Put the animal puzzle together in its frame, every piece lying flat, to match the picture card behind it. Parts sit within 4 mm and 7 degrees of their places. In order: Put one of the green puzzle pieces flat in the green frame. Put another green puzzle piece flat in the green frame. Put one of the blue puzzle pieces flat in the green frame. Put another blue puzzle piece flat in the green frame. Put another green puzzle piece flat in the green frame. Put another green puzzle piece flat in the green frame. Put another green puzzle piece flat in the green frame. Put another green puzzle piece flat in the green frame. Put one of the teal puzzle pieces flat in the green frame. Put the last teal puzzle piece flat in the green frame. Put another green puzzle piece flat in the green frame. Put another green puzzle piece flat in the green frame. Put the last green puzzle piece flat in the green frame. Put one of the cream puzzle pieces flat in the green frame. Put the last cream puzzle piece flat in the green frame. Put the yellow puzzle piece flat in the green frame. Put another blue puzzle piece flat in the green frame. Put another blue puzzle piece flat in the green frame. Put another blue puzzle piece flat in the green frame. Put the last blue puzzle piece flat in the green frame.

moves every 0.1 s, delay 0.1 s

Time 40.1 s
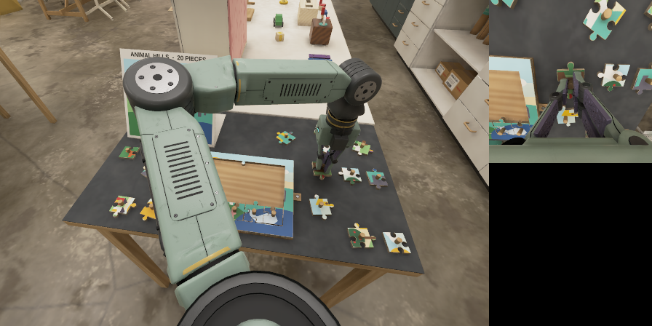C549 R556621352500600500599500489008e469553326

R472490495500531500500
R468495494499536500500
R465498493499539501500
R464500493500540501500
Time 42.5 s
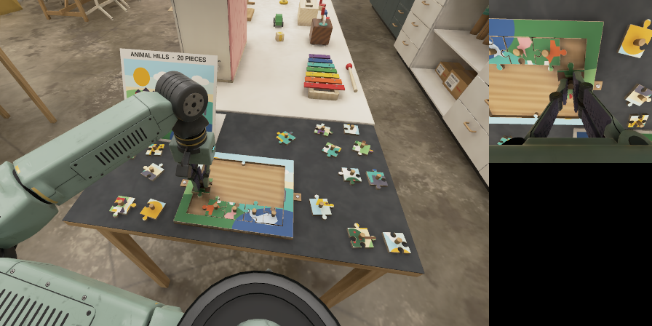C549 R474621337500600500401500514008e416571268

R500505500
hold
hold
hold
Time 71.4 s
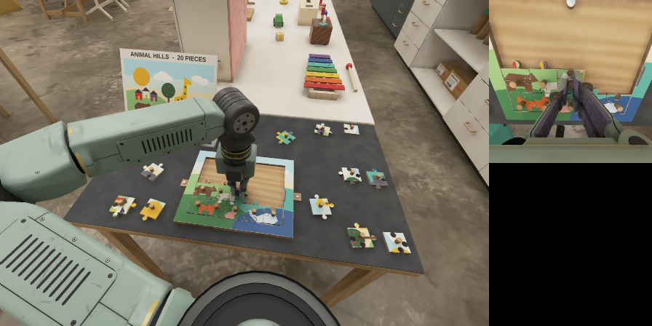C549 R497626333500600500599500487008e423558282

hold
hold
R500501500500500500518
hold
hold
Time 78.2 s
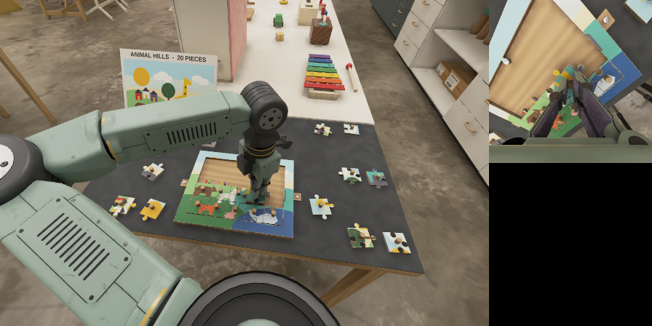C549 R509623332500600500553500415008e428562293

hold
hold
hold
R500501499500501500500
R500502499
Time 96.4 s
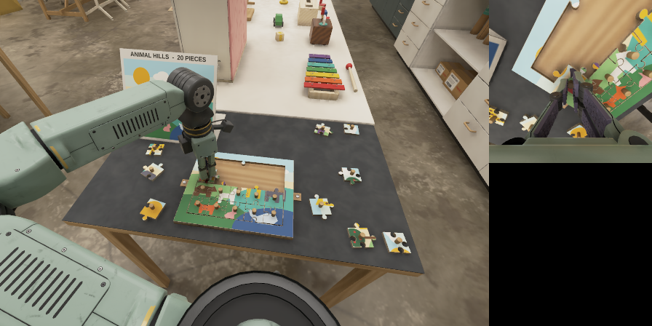C549 R475625349500600500548500412008e421558277

hold
R500501500
hold
hold
R500501500500500500518
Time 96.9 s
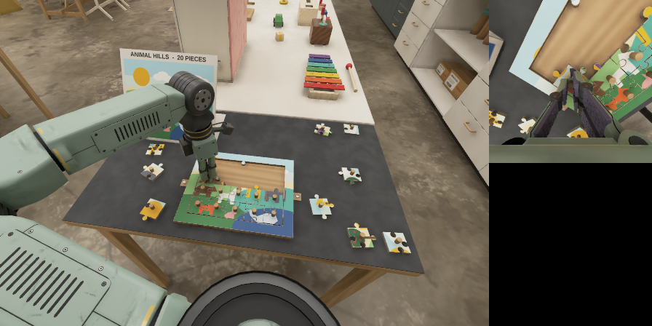C549 R475626349500600500548500412008e421559277

hold
hold
hold
hold
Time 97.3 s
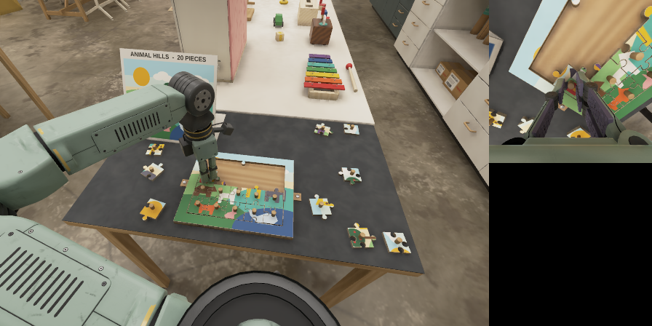C549 R475626349500600500548500412026e421559277

hold
R500497500
R500491500
R501485501
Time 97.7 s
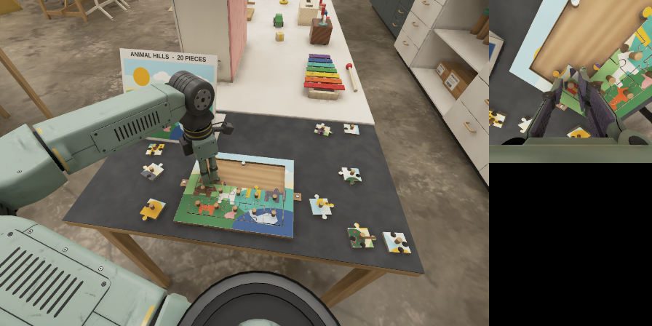C549 R475625349500600500548500412026e421559277

R504482503
R513483507
R526485514500501500500
R539490521500502500500
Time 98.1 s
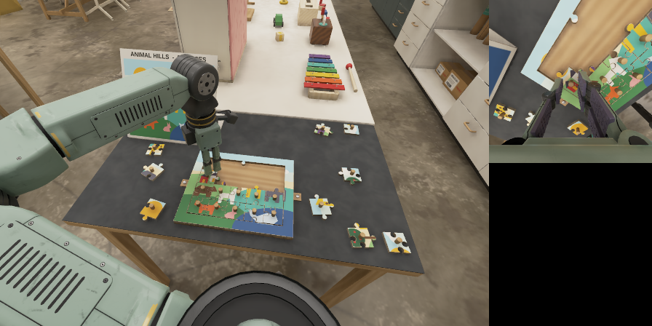C549 R480618351500600500548500412026e423555279

R549496528500502500500
R554500530500503500500
R556500531500503500500
R557500531500503500500
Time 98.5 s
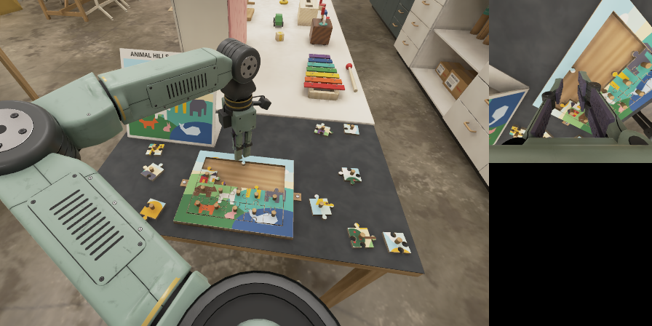C549 R501616363500600500544500410026e434553298

R557500531501503500500
R557500532501503499500
R557500532501502499500
R558501532501503500500
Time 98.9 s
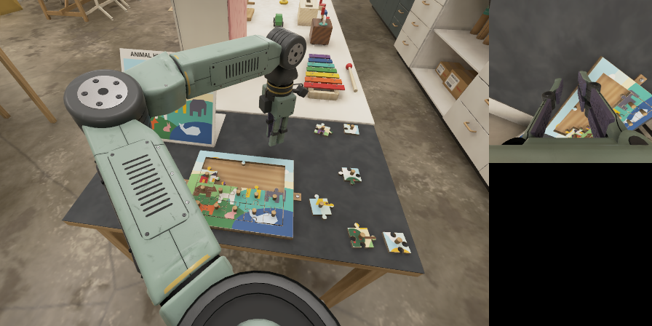C549 R526616377500600499541499409026e454554318

R556501531501503500500
R555501531501503499500
R556502532
R551504529502502500500
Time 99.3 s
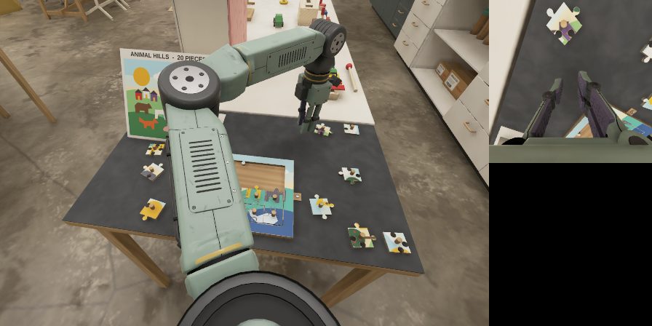C549 R552616390500600498537499407026e480557331

R544506524502503500500
R531507518
R517506511
R506504505
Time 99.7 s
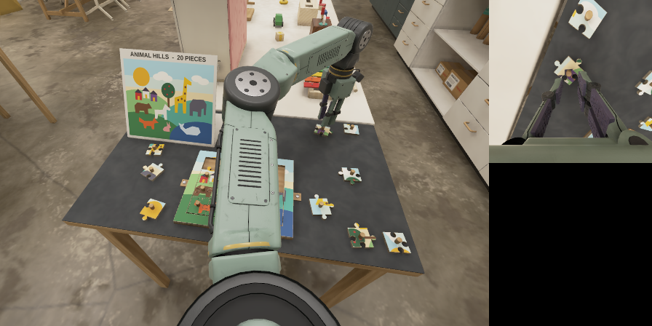C549 R568618399500600499534499406026e504561336

hold
hold
hold
R500500501
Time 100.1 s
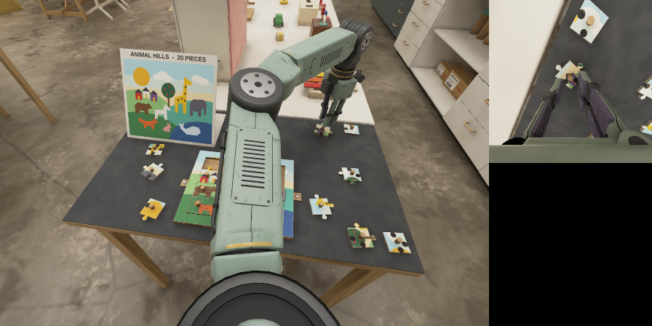C549 R569619400500600500534500406026e506562336

hold
hold
hold
R499506500
R499512501
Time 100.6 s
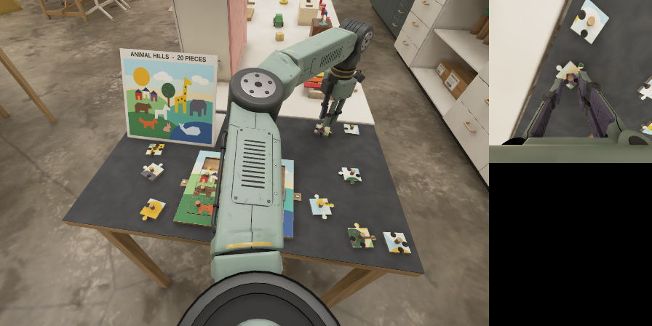C549 R569619400500600500534500406026e506562336

R500516502
R500516501
R500513500
R499508500500500500474
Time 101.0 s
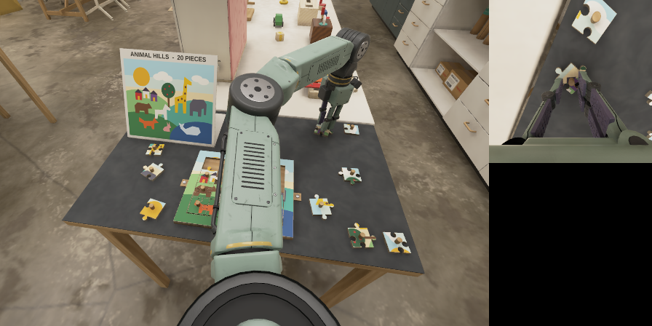C549 R569625400500600500534500406026e505565336

R500504500
hold
hold
hold
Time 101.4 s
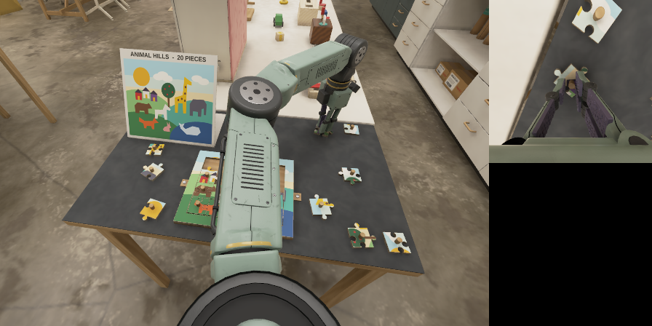C549 R569628400500600500534500406013e505566336

hold
hold
hold
R500499500
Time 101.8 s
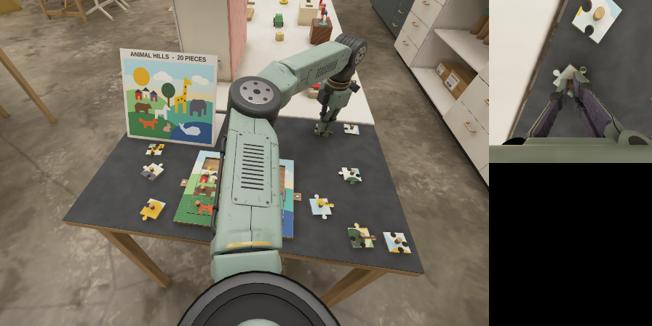C549 R569628400500600500534500406008e505566336

R500494500
R500488500
R497483498
R493481495
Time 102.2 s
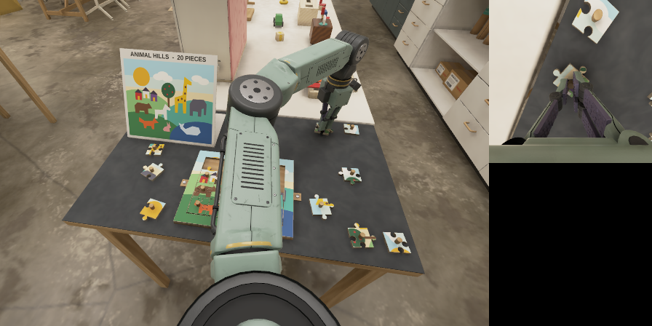C549 R569625400500600500534500406008e505565336

R483482489500499500500
R472485482499497500500
R460489475499496500500
R454494470499496500500
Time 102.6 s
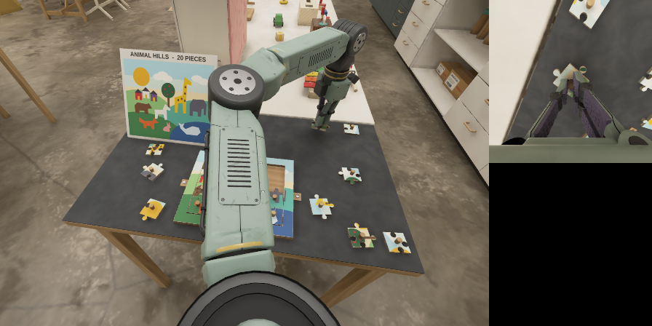C549 R562618396500600501536501407008e495560335

R450498468499496500500
R451500468499496500500
R451500467498496500500
R450500466498495500500
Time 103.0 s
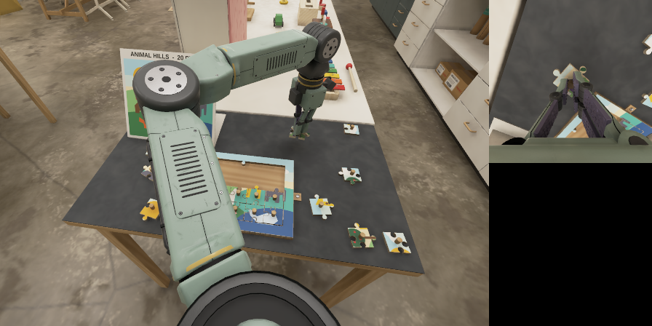C549 R541616382500600501542501409008e469555327

R450500467499495500500
R450500468499496501500
R451500468499496501500
R450501467499495500500
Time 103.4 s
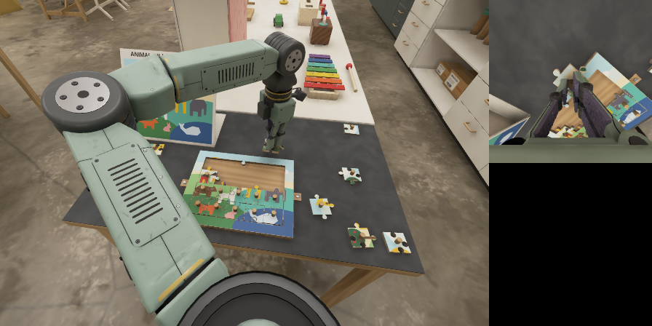C549 R519616368500600501548501412008e447552312

R451501468498495500500
R452503469498496500500
R460505473499497500500
R467507478499497500500
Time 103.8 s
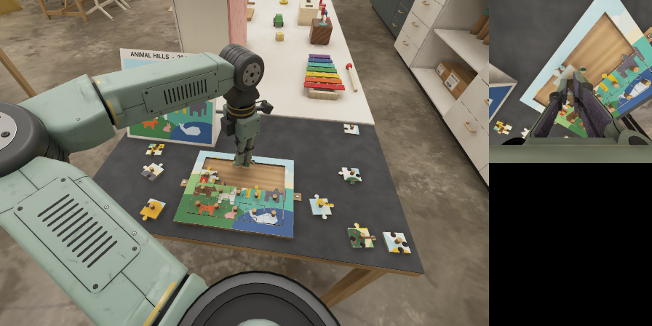C549 R498616354500600500553500416008e431552293

R478510486
R490511493
R496511497
R499509500
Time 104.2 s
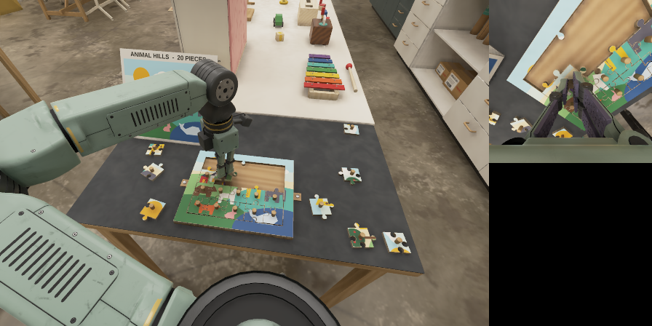C549 R487620347500600500556499417008e424554282

R500505501
R500502500
R500500500501499500500
R500500500
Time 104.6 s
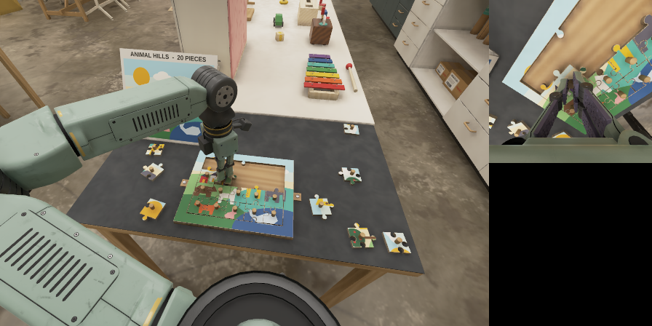C549 R487623347500600500556500417008e424555283

hold
hold
R500501500499502500500
R500502500499503500500
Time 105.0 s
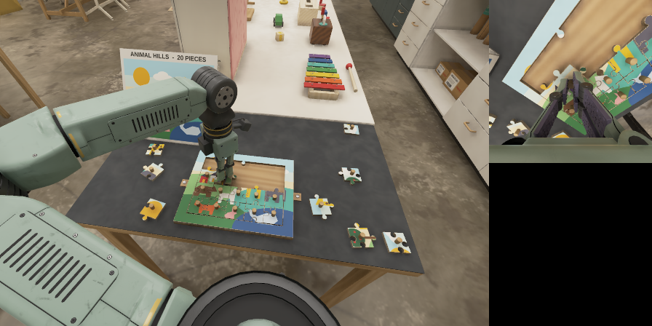C549 R487623347500600500556500417008e424555282

R500504500500502500500
R500506500
R500506500
R500506500
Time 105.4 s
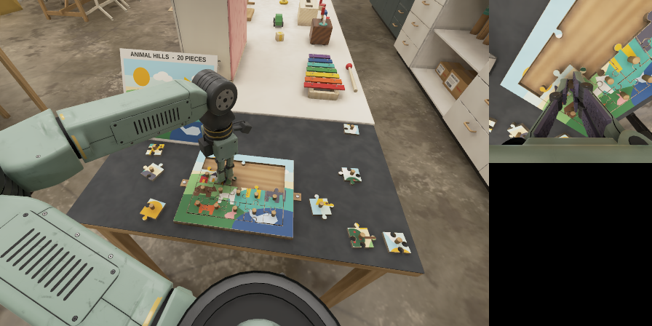C549 R487625347500600500554500416008e424556283

R500504500
R500501500
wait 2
R500501500500500500518
hold
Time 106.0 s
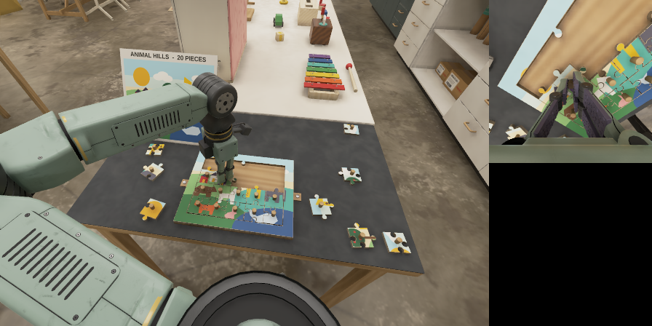C549 R487626347500600500554500416008e424557283

hold
hold
hold
hold
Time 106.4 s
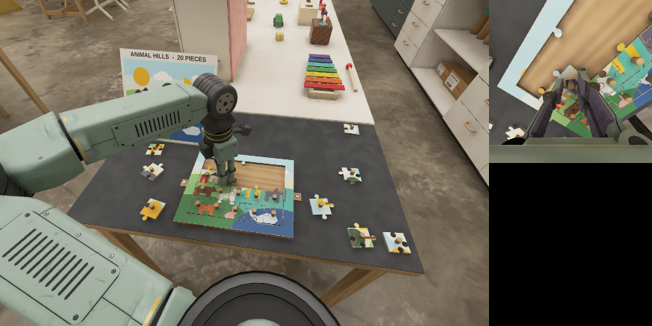C549 R487626347500600500554500416026e424557283

R500496500
R500491500
R501486499
R504482498
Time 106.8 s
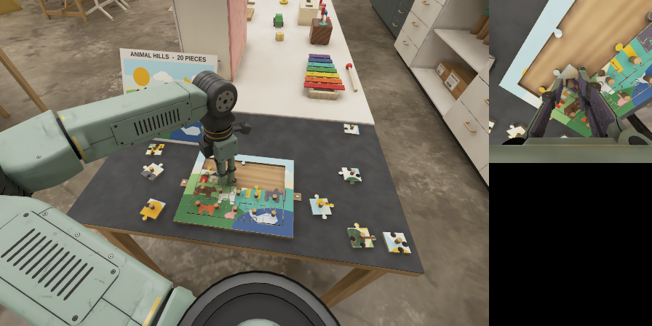C549 R487625347500600500554500416026e424556283

R513482493
R527485487
R539490480
R549496475
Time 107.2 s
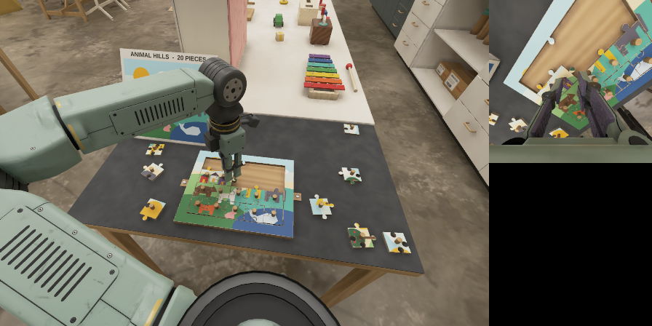C549 R494617344500600500554500416026e426551284

R555500472e517503532
R558500470e521509539
R557500470e528500539
R559500470e534499542
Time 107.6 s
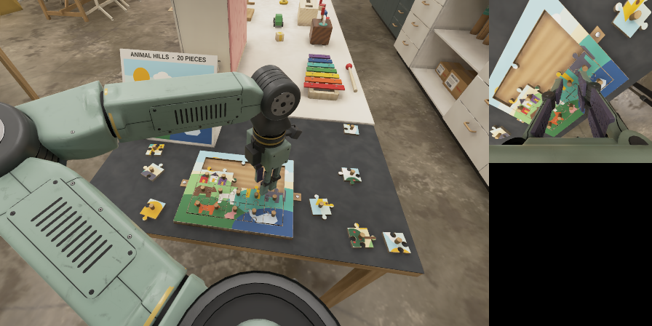C549 R516616332500600500554501416026e434550296

R559500470e541506546
R558501470e548501543
R558501470e555496539
R556501471e558505537
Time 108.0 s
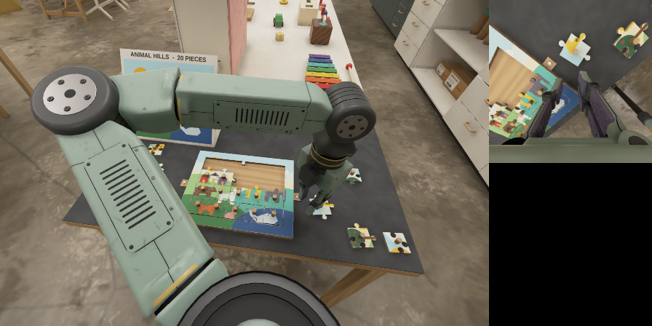C549 R542616318499600500554501416026e452550315

R551503473e557508531
R543506478
R532506484
R518505491
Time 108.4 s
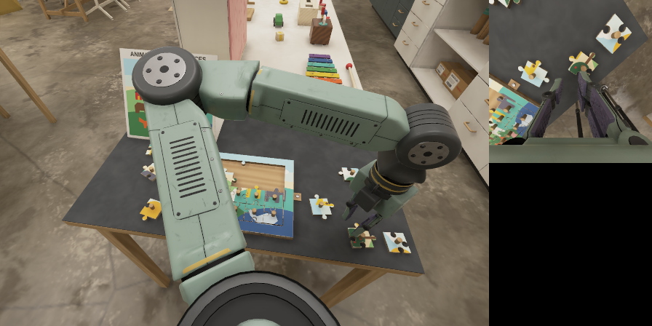C549 R564618306499600500554500416026e477550328

R507503497
hold
hold
hold
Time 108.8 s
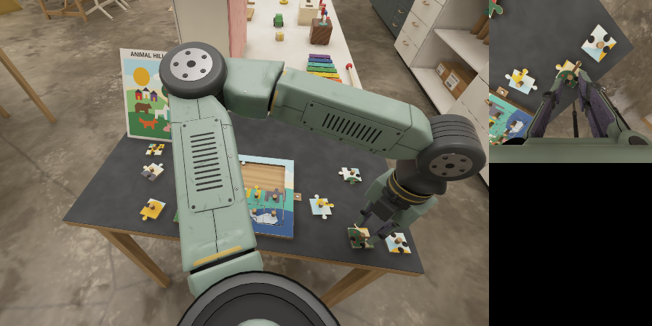C549 R569619304500600500554500416026e483550330

hold
hold
R500506501
R500513502
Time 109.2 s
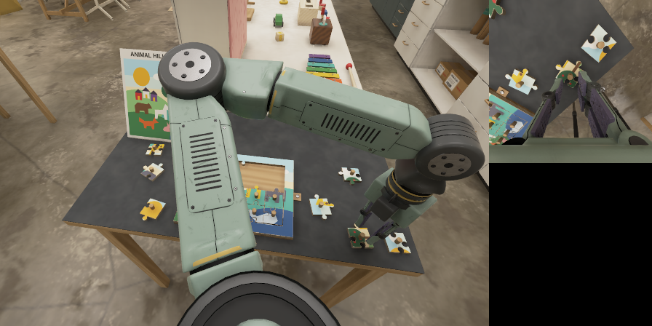C549 R569619304500600500554500416026e483550330

R500516501
R500516501
R500513501
R500508500500500500474
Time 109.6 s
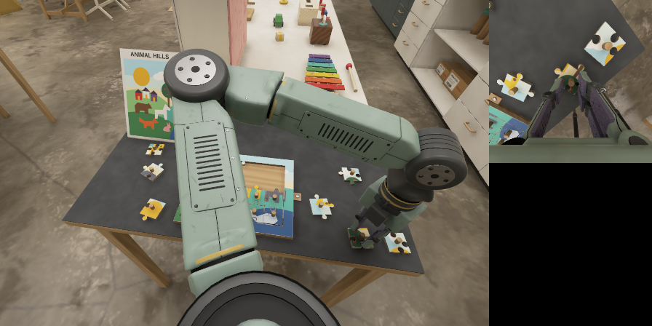C549 R569626304500600500554500416026e484553331

R500504500
hold
hold
hold
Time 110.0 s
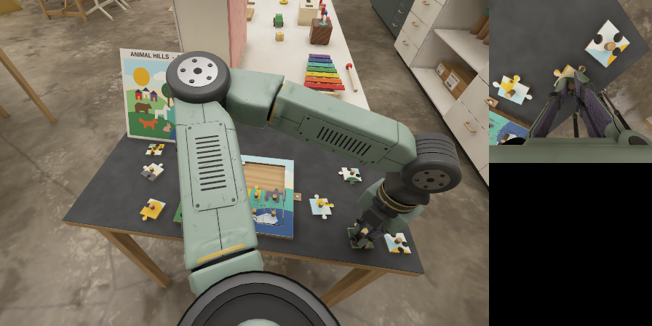C549 R569628304500600500554500416009e484554331

hold
R500499500
R500494500
R499488500
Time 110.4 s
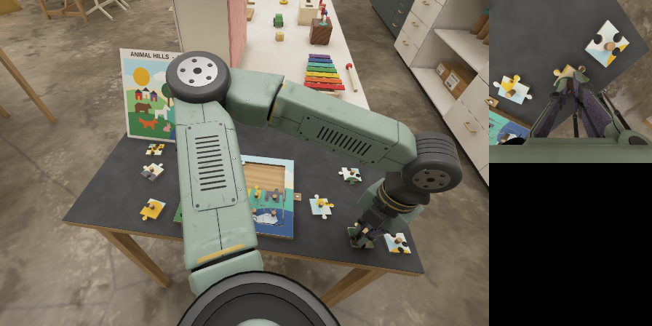C549 R569627304500600500554500416008e484554331

R497484502500502500500
R494481504500505500500
R484482510500512500500
R472486516500519501500
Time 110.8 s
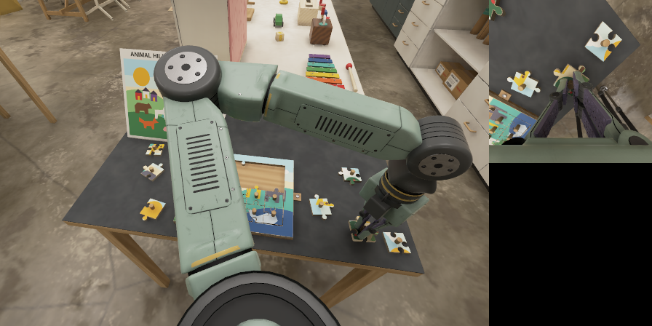C549 R567620306500600500548500412008e481551330

R462491522500526501500
R455495526500531500500
R451498527500534500500
R451500528500535501500e453527477
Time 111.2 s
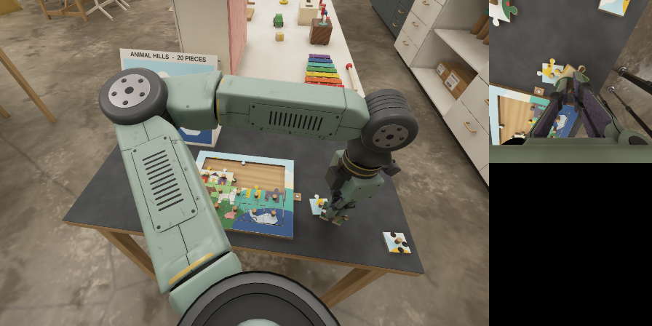C549 R550616316501600500509500400008e462556324

R451500529500535501500e458527475
R452501528500534501500e464524474
R452501528501534501500e467511470
R451501528501534501500e469502467
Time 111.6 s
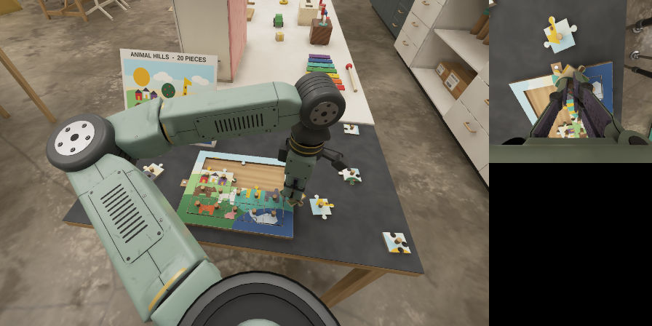C549 R528616328501600499457500409008e442568313

R451501528500534501500e473495467
R453502528500533501500e478493470
R460505524501529500500e484502477
R467507519501524500500e488511484
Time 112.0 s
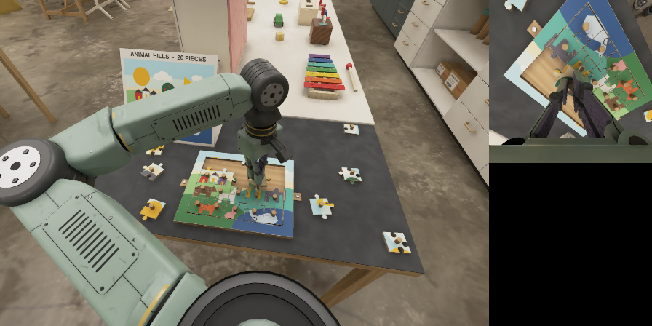C549 R506617342501600500417500445008e428569296

R479510512500515501500e493511492
R491512506500507501500
R497511503
R500508501
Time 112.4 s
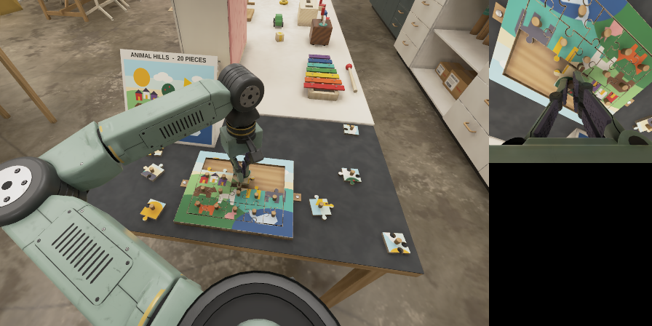C549 R500622345500600499409500458008e427573294

R500505500
hold
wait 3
R500501499
R500503498
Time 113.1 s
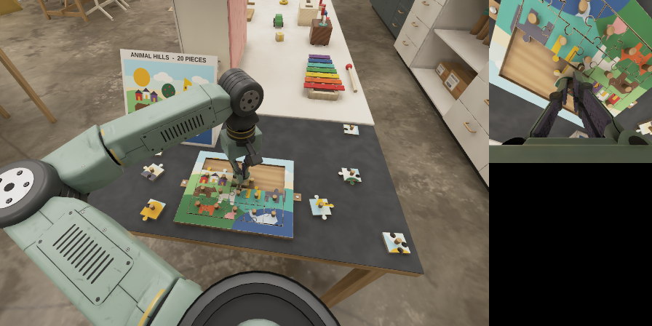C549 R500624345500600500409500458008e426574294

R500504499
R500505500
R500506500
R500506500
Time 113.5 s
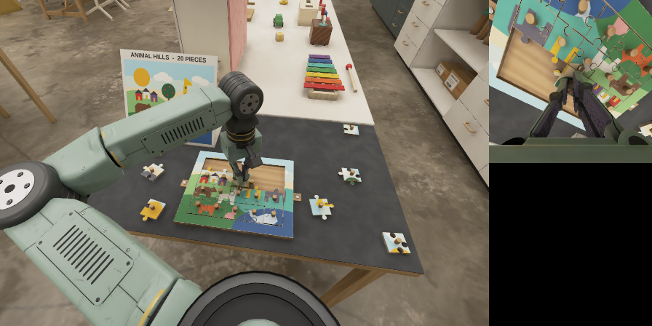C549 R500625345500600500409500458008e426575294

R500506500
hold
hold
hold
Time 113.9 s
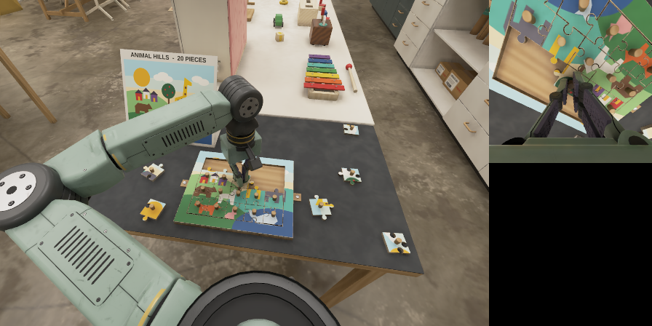C549 R500627345500600500409500458008e426576294

R500500500500500500518
hold
hold
hold
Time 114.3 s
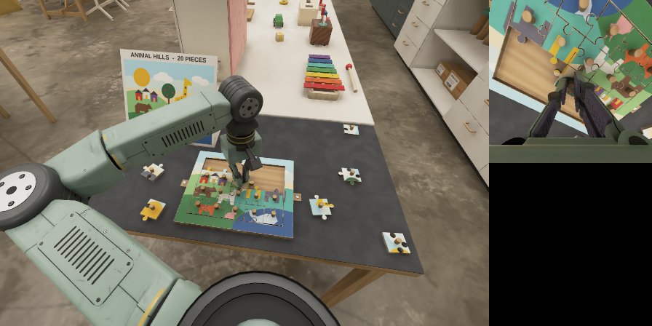C549 R500627345500600500409500458019e426576293

hold
hold
R500499500
R500494500
R500488500500499500503
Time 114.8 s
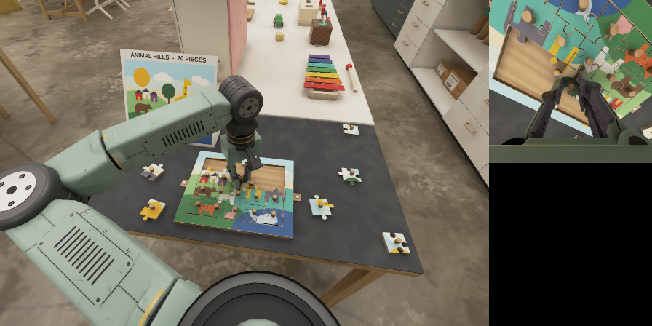C549 R500627345500600500409500458026e426575293

R497484501
R492482504500498500505
R480484509500493500500
R468487514500488500503
